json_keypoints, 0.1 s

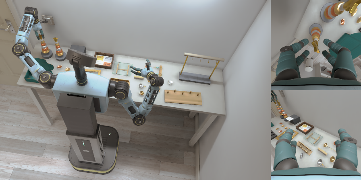R 332 -330 273, 76 56 -34, 59 -81 0, 112, tips 19 -66 131, 19 66 131, -19 66 131, -19 -66 131. L 531 469 233, 0 0 -100, -84 -55 0, 37, tips 19 27 132, 19 -27 131, -19 -26 131, -19 26 132. Base. Camera -719 -339 1608, 53 1 -85, 12 -99 6
{"right": {"points": [241.0, -396.5, 313.4, 293.1, -276.7, 272.8, 371.0, -382.9, 272.8], "thumb": [18.6, -65.9, 131.2], "index": [18.6, 65.7, 131.2], "middle": [-18.6, 65.7, 131.2], "ring": [-18.6, -65.7, 131.2]}, "left": {"points": [531.9, 468.7, 352.7, 507.4, 453.2, 232.8, 555.3, 484.7, 232.6], "thumb": [18.6, 26.9, 131.6], "index": [18.6, -26.6, 131.4], "middle": [-18.6, -26.3, 131.3], "ring": [-18.6, 26.5, 131.6]}, "base": [0.0, 0.0, 0.000]}

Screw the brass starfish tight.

{"left": {"points": [531.5, 468.5, 352.9, 515.4, 451.1, 232.8, 548.0, 487.0, 233.0], "thumb": [18.6, 20.0, 131.6], "index": [18.6, -19.6, 131.4], "middle": [-18.6, -19.3, 131.3], "ring": [-18.6, 19.5, 131.5]}, "base": [-0.2, -0.2, 0.000]}
